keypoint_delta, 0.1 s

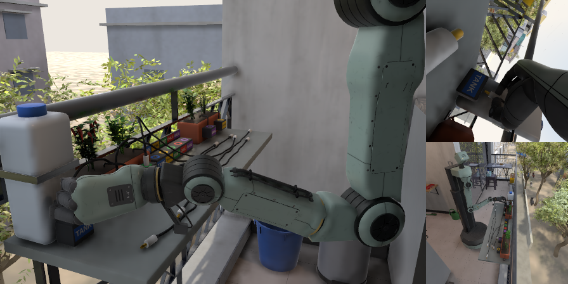R -270 286 591, -79 16 60, -61 -3 -79, 0, tips 23 42 129, 24 68 131, 8 54 76, -14 52 67. Base. Camera 371, 0 28 96, 100 0 0

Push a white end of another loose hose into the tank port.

R502506500499498499499498498t503518489i504483489m500500500r500500500 B500500500
